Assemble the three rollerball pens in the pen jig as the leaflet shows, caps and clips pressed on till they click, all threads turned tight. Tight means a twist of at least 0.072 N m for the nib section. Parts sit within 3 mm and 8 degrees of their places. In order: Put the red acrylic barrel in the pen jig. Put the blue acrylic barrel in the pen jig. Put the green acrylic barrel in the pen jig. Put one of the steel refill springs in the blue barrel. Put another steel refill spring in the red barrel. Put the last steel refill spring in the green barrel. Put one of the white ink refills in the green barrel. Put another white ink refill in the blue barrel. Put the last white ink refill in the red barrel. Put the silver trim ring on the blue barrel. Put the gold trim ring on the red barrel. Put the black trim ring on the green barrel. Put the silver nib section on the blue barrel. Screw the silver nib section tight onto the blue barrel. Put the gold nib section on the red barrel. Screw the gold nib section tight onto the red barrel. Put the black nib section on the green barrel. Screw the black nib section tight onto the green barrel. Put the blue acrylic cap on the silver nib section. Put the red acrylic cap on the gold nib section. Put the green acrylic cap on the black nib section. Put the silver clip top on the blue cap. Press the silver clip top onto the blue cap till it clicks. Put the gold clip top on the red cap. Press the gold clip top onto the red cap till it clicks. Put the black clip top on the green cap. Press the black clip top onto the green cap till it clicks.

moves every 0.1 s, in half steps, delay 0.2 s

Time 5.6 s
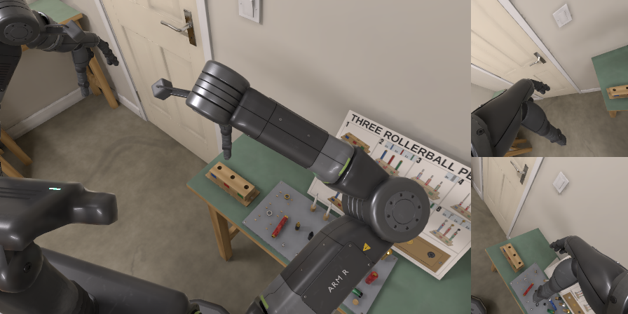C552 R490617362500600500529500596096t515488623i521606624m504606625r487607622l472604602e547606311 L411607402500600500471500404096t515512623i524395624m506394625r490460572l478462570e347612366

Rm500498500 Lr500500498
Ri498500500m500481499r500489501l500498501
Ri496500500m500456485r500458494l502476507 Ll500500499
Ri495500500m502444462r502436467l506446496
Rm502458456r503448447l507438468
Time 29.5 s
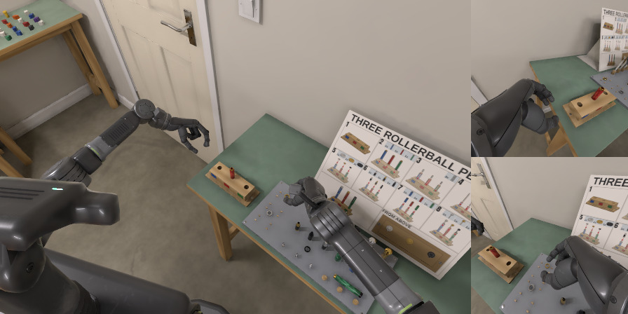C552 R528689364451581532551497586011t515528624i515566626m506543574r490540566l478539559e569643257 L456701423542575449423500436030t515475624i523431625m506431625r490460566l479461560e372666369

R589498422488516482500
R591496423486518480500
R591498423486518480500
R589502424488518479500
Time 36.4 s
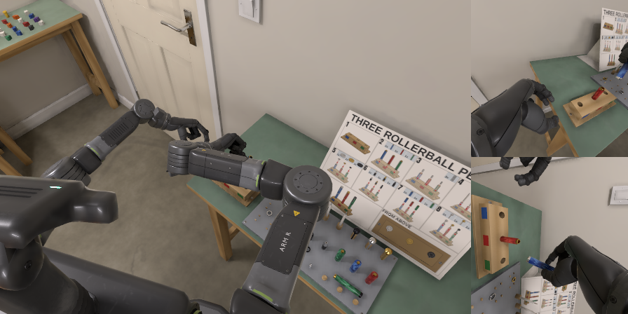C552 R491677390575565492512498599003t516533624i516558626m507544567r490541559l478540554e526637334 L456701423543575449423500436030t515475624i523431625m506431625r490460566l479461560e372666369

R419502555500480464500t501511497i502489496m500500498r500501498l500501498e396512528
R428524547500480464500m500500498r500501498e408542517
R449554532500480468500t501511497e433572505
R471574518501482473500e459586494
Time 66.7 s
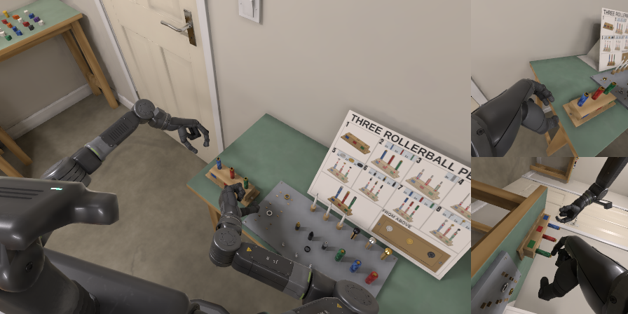C552 R496697370568543559436498576030t516515609i516578609m506544574r490540566l479539559e548682288 L456701423543575449423500436030t515475624i523431625m506431625r490460566l479461560e372666369

R532502461484518533500t501508500i501495500
R533502460484518533500i501495500
R533502460484518533500t500503500e532468461
R534502462484518533500t499494499i500497499
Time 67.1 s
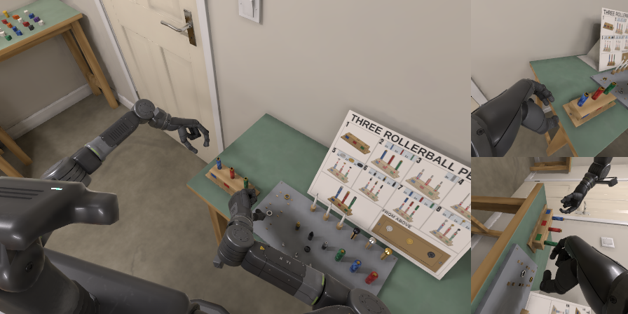C552 R502699362562564545445496583012t517527607i517566608m506544574r490540566l479539559e553679282 L456701423543575449423500436030t515475624i523431625m506431625r490460566l479461560e372666369

R533502463485516535500t500498498i501495498m500500498r500500498l500500499
R533504463485516535500t500502500i500499500m500500501r500500501l500500501
R532504461488518535500t500501500i500499500m500500501r500500501l500500501
R533504460490518536500t500503499i500497499m500500499r500500499l500500499
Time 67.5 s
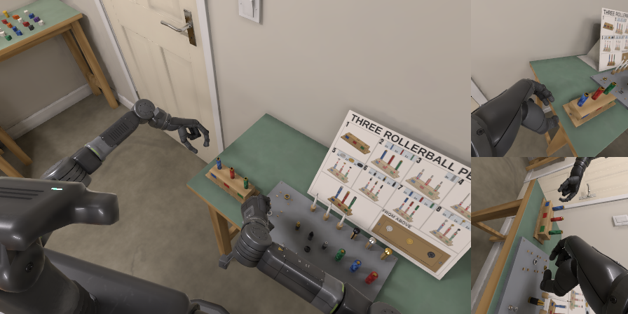C552 R508700355550581530456494590012t517526606i518563607m506543573r490540566l479539559e559673274 L456701423543575449423500436030t515475624i523431625m506431625r490460566l479461560e373666369

R533504460493518536500t500501500i499500500m500500501r499500500l501500500
R534506462493518536500t500502500i500499500m501500500r500500499
R531510464493518536500i499502501m500500502r500500501l500500501
R531516467493518536500i500501501
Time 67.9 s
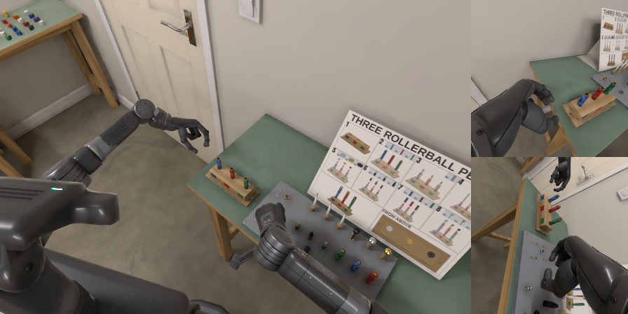C552 R514702347532593519469491595007t517530605i518561607m506543573r490540565l479539559e564663261 L456701423543575449423500436030t515475624i523431625m506431625r490460566l479461560e373666369

R525526473495518535500
R520536479497516534500
R511542488498512526500
R505540494499508516500
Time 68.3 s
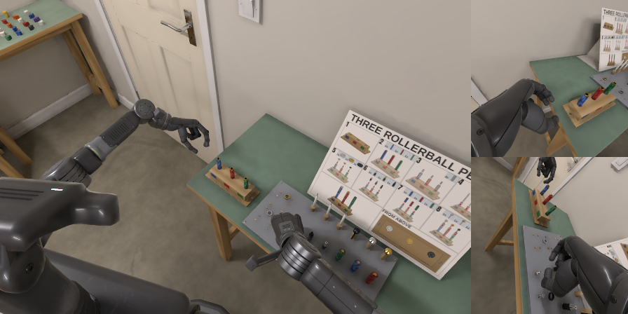C552 R519706340511599512483490598007t517531606i518563608m506543574r490540566l478539560e567650249 L456701423542575449423500436030t515475624i523431625m506431625r490460566l479461560e373666369

R499532498
R497526499
R497514499
hold
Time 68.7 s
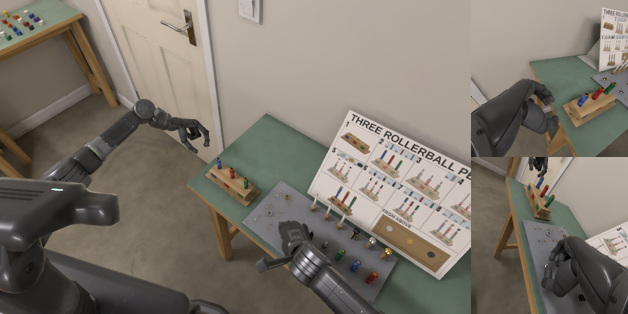C552 R521714339499599511490489599007t517531606i518563608m506543575r490540566l478539560e567648246 L456701423542575449423500436030t515475624i523431625m506431625r490460566l479461560e373666369

hold
hold
hold
hold
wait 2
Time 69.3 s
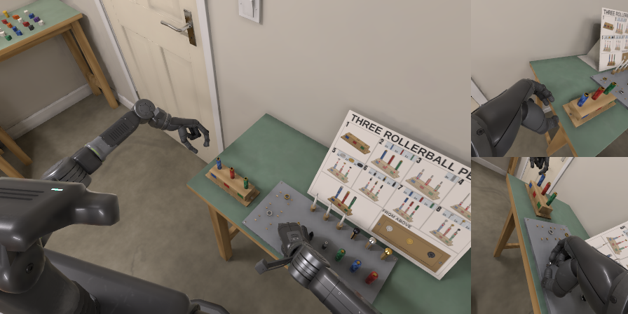C552 R521716339499599511490489599007t517531606i518563608m506543575r490540566l478539560e567650247 L456701423542575449423500436030t515475624i523431625m506431625r490460566l479461560e373666369

hold
R496496501501500502500
R496494501
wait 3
Rt500502501i500497500
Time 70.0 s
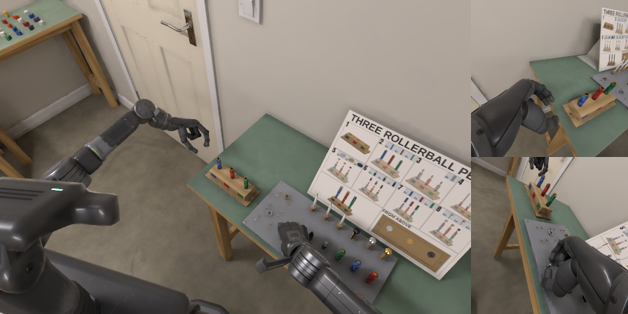C552 R520715339498599511490489599007t517531606i518563608m506543575r490540566l478539560e567650247 L456701423542575449423500436030t515475624i523431625m506431625r490460566l479461560e373666369

Rt500504501i500495500
Rt500504500i500495499
Rt501504500i501494500
Ri501495500
Rt500502500i500495500
Rt500497499i500497499
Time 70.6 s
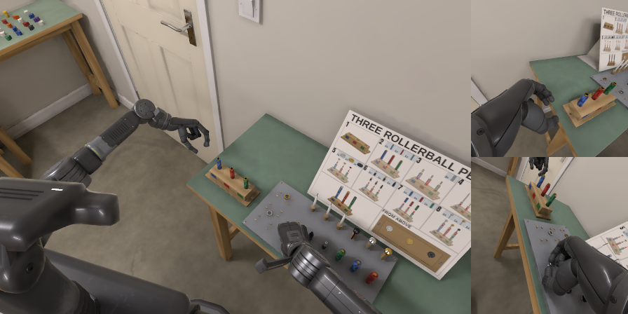C552 R520715339498599511490489599001t517535607i518558608m506543575r490540566l478539560e567650247 L456701423542575449423500436030t515475624i523431625m506431625r490460566l479461560e373666369

Rt500499499i500499499m500500499r500500499l501500499
Rm500500498r500500498l501501498
Rt500502499i500498499m500500497r500500497
Rl500500498
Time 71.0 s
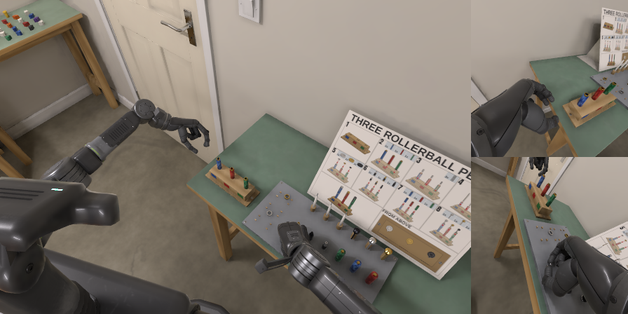C552 R520715339498599511490489599000t518534606i519554608m506543574r490540566l479539559e567650247 L456701423542575449423500436030t515475624i523431625m506431625r490460566l479461560e373666369

Rm500500498r500501498l500500499
Rl500500499
Rt500501500
hold
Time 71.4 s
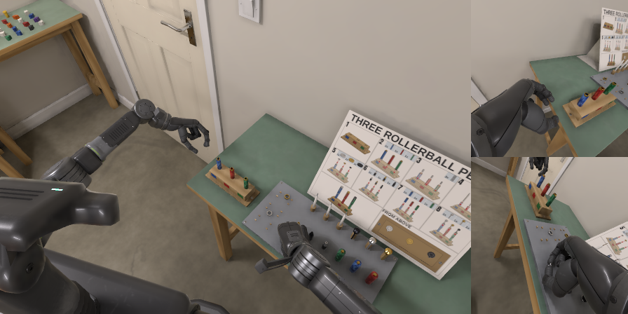C552 R520715339498599511490489599000t518535606i519553608m506543571r490541563l479540557e567650247 L456701423542575449423500436030t515475624i523431625m506431625r490460566l479461560e373666369

hold
R499488498
R499480498
R499474498
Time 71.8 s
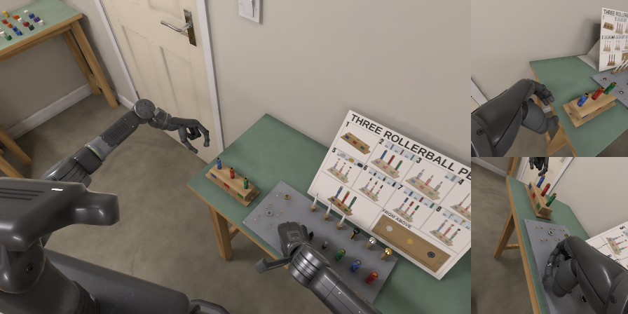C552 R520715339498599511490489599000t518535606i519553608m506543571r490541562l479540557e567650247 L456701423542575449423500436030t515475624i523431625m506431625r490460566l479461560e373666369

R497474499
R497472499
R497466502
R487454513497500499500
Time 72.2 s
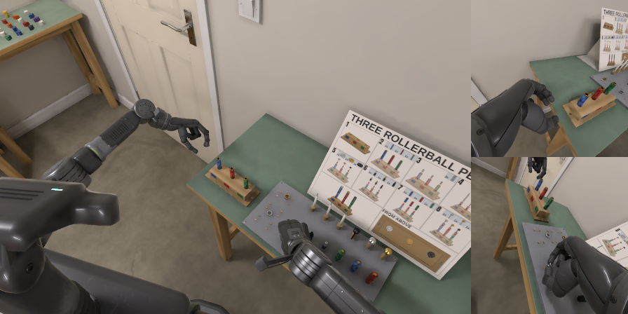C552 R520711339498599511490489599000t518535606i519553608m506543571r490541562l479540557e567648246 L456701423542575449423500436030t515475624i523431625m506431625r490460566l479461560e373666369

R477444530494500499500
R458448555492500498500
R444460577489500498500e480598623
R432470592487500499500
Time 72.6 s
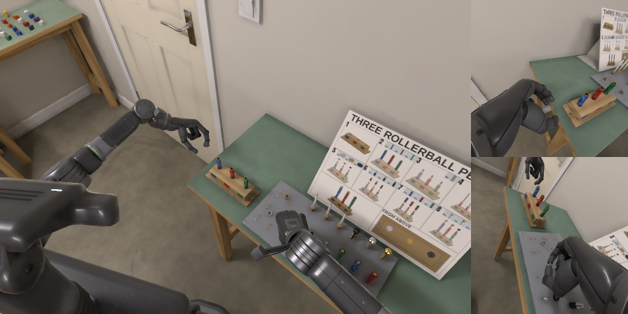C552 R518702343499600509490491599000t518535606i519553608m506543571r490541562l479540557e567649249 L456701423542575449423500436030t515475624i523431625m506431625r490460566l479461560e373666369

R432472595489500498500
R431472594489500498500
R432472592489500498500
R432474592489500498500
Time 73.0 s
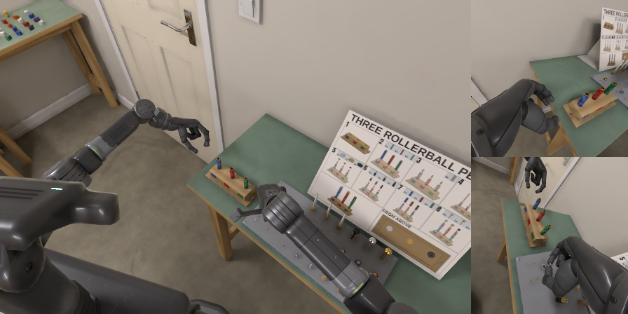C552 R506697360499600501490499600000t518535606i519553608m506543571r490541562l479540557e561666275 L456701423542575449423500436030t515475624i523431625m506431625r490460566l479461560e373666369

R432474592489500498500
R434474591491500497500
R434472591492500498500
R434474591492500498500
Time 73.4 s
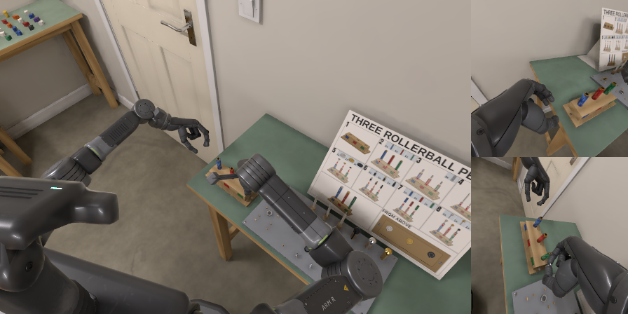C552 R493692378501600492490508599000t518535606i519553608m506543571r490541562l479540557e549670302 L456701423543575449423500436030t515475624i523431625m506431625r490460566l479461560e372666369

R434476591490500500500
R436482590490500500500
R441494584490500500500
R459516560493500500500
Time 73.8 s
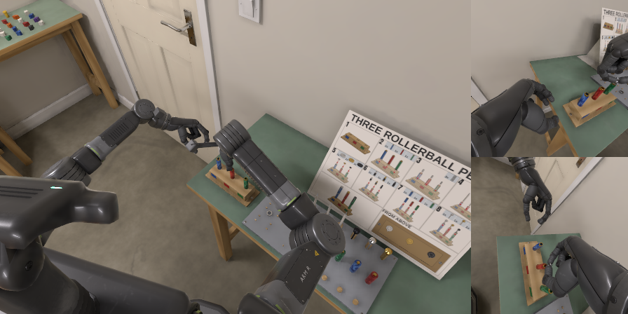C552 R480688396501599485490515598000t518535606i519553608m506543571r490541562l479540557e533665322 L456701423543575449423500436030t515475624i523431625m506431625r490460566l479461560e372666369

R478536532497500499500
R495540511500502500500e489508502
R503532501
R503514498
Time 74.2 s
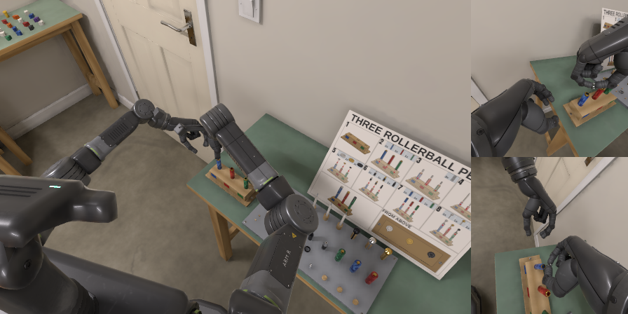C552 R472692406502598480490521597000t518535606i519553608m506543571r490541562l479540557e520661331 L456701423543574449423500436030t515475624i523431625m506431625r490460566l479461560e372666369

hold
hold
hold
hold
hold
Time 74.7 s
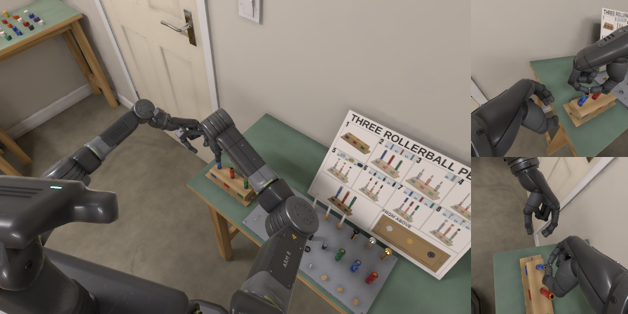C552 R472695406502598480491520597000t518535606i519553608m506543571r490541562l479540557e520662331 L456701423543574449423500436030t515475624i523431625m506431625r490460566l479461560e372666369

hold
hold
hold
R502500496
R504500495
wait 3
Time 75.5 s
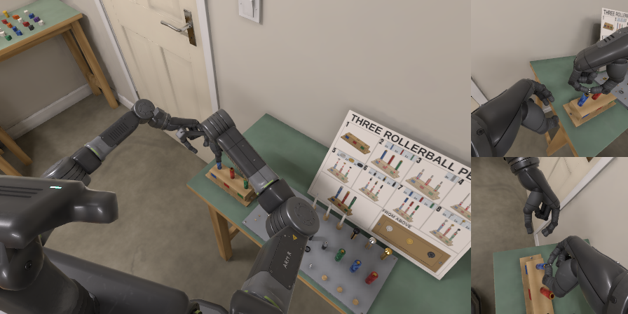C552 R473695406502598480491520598000t518535606i519553608m506543571r490541562l479540557e520663331 L456701423543574449423500436030t515475624i523431625m506431625r490460566l479461560e372666369

R502500499
R503502498500498500500
R502504496
hold
R502500499
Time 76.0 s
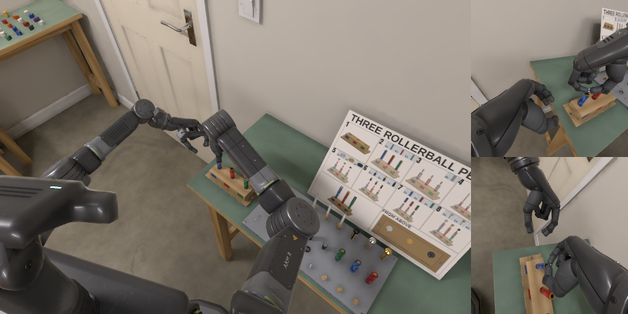C552 R473696406502598480490520597000t518535606i519553608m506543571r490541562l479540557e521663330 L456701423543574449423500436030t515475624i523431625m506431625r490460566l479461560e372666369

R502498503502500499500
R499498503506500498500
R497498499513500501500
R499498496524500503500
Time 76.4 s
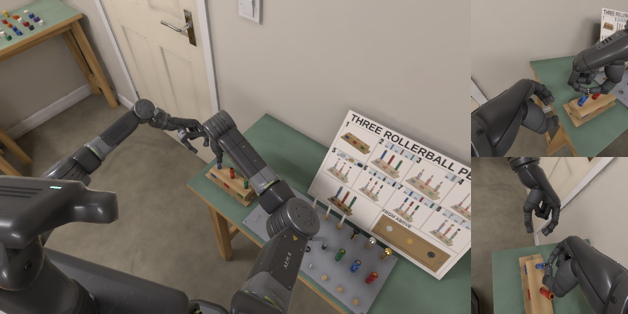C552 R473696406502598480490520598000t518535606i519553608m506543571r490541562l479540557e521663330 L456701423543574449423500436030t515475624i523431625m506431625r490460566l479461560e372666369

R504498492534500503500
R503500491537500504500
R500502490534500503500
R500502493524500503500
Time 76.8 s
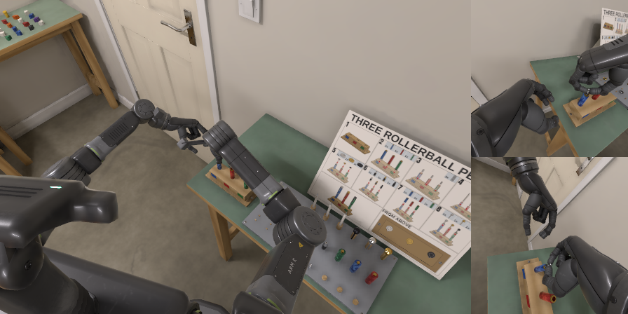C552 R473696407501600497490503599000t518535606i519553608m506543571r490541562l479540557e524667327 L456701423543574449423500436030t515475624i523431625m506431625r490460566l479461560e372666369

R501502494
hold
hold
hold
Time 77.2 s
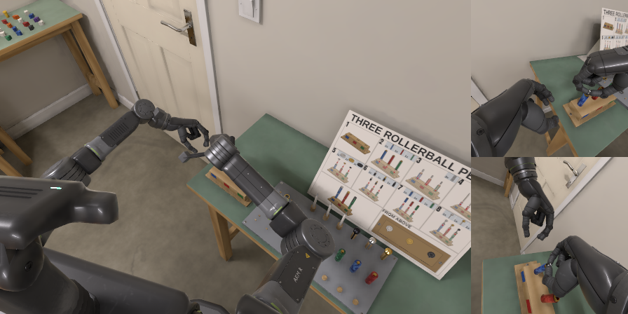C552 R473697406499599511490489599000t518535606i519553608m506543571r490541562l479540557e529672321 L456701423543575449423500436030t515475624i523431625m506431625r490460566l479461560e372666369

R501498497500504500500i500499500
R501498497502506499500t500499500i500499500
R499498498502508499500i500501500
R499496498500506500500t500498500i500502500
R501482497t500497500i500503500
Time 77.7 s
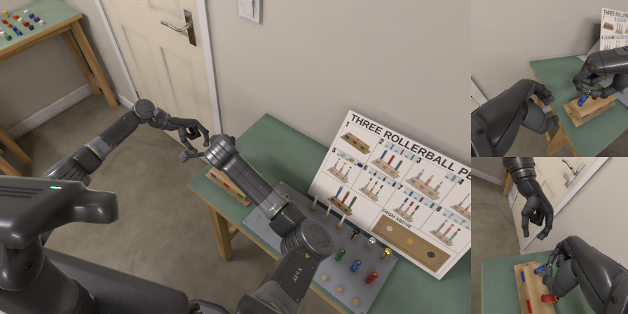C552 R473697406500599511492489599000t518535606i519554608m506543571r490541562l479540557e528672321 L456701423543575449423500436030t515475624i523431625m506431625r490460566l479461560e372666369

R504466495t500497500i499503500
R516450477t500496500i499508500m500500501r500500501l500500501
R534450455t500499500m500500502r500500502l500500502
R552472428
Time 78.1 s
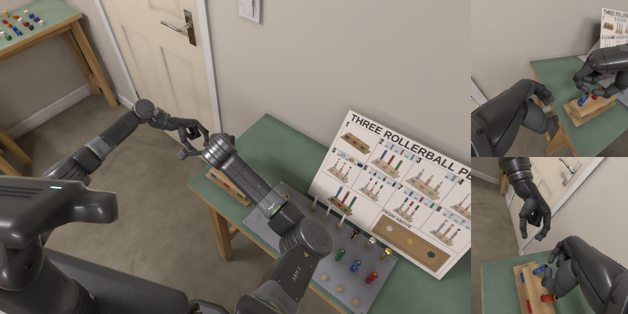C552 R473694406500599511494489599003t518531606i519556608m506543571r490541562l479540557e528671322 L456701423543574449423500436030t515475624i523431625m506431625r490460566l479461560e372666369

R564500413500498500500m500500502r500500502e575506429
R570518404t500501500m500500502l500500501
R571520405r500499501
R568520405498498501500r500499501
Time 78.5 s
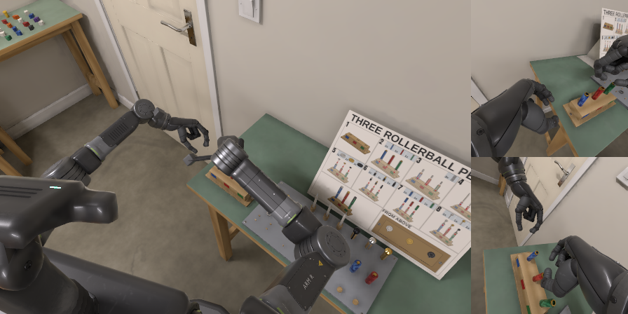C552 R482689395500599511494489599008t518530606i518563608m506543573r490541565l478540558e538671314 L456701423543574449423500436030t515475624i523431625m506431625r490460566l479461560e372666369

R570522404l501499501
R570520404
R570520404500498500500
R568520405
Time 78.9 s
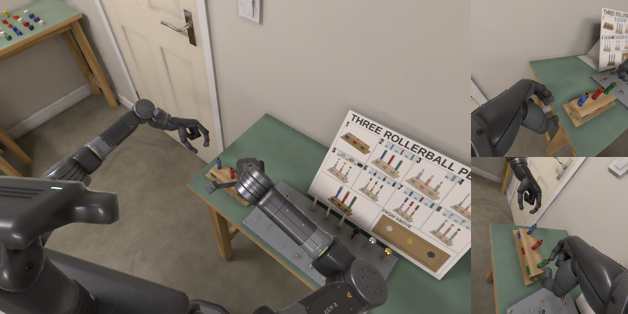C552 R495693377499599512493488599007t518531606i518563608m506543574r490540566l478539559e552672295 L456701423543574449423500436030t515475624i523431625m506431625r490460566l479461560e372666369

R568520405
R566518406498498501500
R568520405
R568520405
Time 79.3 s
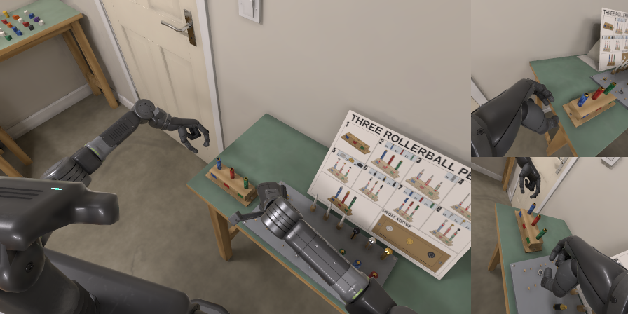C552 R509697359499599512492488599007t518531606i518563608m506543574r490540566l479539560e563665270 L456701423543575449423500436030t515475624i523431625m506431625r490460566l479461560e372666369

R565522407500498500500
R560532418
R547546431
R529554458
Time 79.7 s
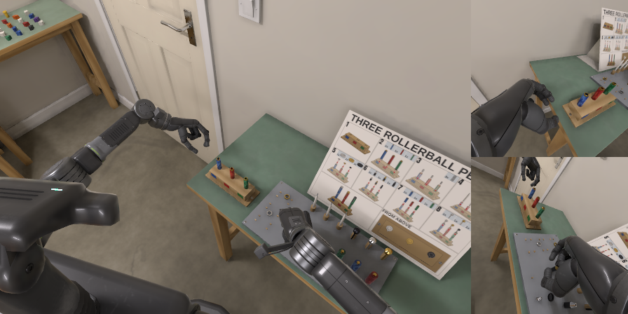C552 R522701340499599512491488599007t518531606i518563608m506543574r490540566l479539560e568642246 L456701423542575449423500436030t515475624i523431625m506431625r490460566l479461560e373666369

R511552480500498500500
R502542496
R499530498
R499514498
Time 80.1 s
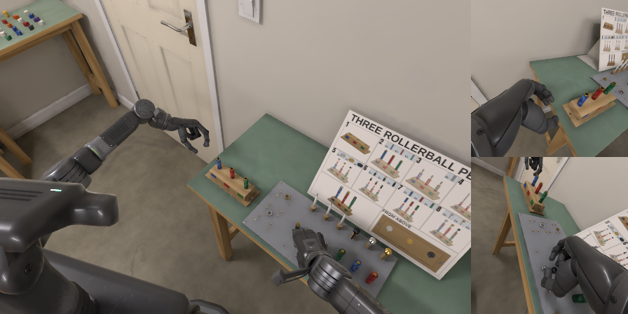C552 R529711331499599512490488599007t518531606i518563608m506543574r490540566l479539560e567631240 L456701423542575449423500436030t515475624i523431625m506431625r490460566l479461560e373666369

hold
hold
hold
hold
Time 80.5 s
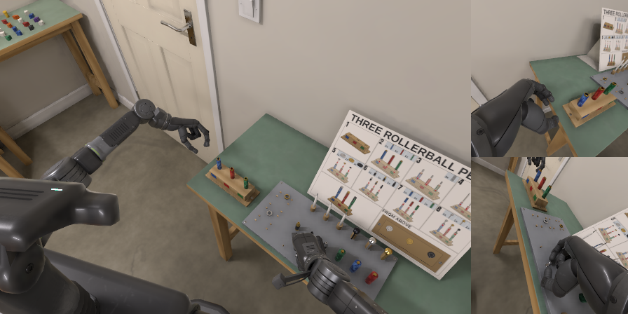C552 R529715331499599512490488599007t518531606i518563608m506543574r490540566l479539560e567634241 L456701423542575449423500436030t515475624i523431625m506431625r490460566l479461560e373666369

hold
hold
R496496501
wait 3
Rt500503500i500497500
Rt500505500i500495500
hold
